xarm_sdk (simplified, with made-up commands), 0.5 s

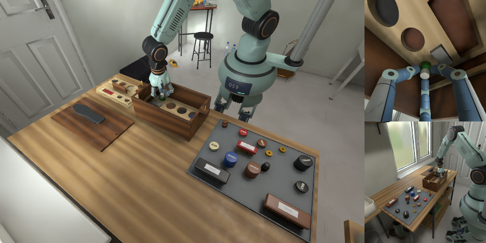R 376 -288 62, -19 -11 -98, 36 -93 3, 27, tips 0 -22 146, 19 10 146, -18 10 146. Base. Camera 888 145 561, -59 -36 -72, -53 85 1
arm.set_servo_cartesian([375.7, -288.5, 61.9, 177.9, 12.3, 20.4])
arm.set_gripper_position(160)
arm.move_thumb(0.0, -21.7, 146.2)
arm.move_index(18.9, 10.4, 146.2)
arm.move_middle(-18.2, 10.0, 145.8)
base.move(0.0, 0.0, 0.0)

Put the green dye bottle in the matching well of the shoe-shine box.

arm.set_servo_cartesian([377.3, -283.1, 114.7, 178.3, 12.1, 19.4])
arm.set_gripper_position(162)
arm.move_thumb(0.0, -21.7, 146.3)
arm.move_index(18.7, 10.5, 146.2)
arm.move_middle(-18.5, 9.1, 146.8)
base.move(-0.1, 0.1, 0.0)
